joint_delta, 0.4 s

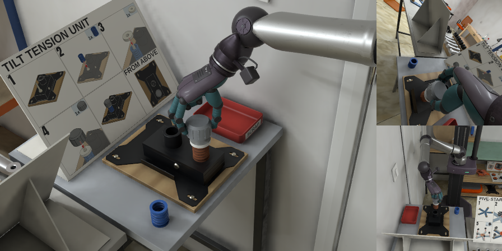R joints 64 67 77 77 -36 57 -51, 605 -142 145, 0 0 -100, 64 77 0, 46, tips 15 16 124, 23 77 125, 6 77 125, -10 42 56, -22 42 51. Torso joints 641. Camera 52 450 819, 54 -55 -64, -74 -67 -6

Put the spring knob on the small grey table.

R439419430565487353710485t501521496i500489498m500490498r500500500l501500500
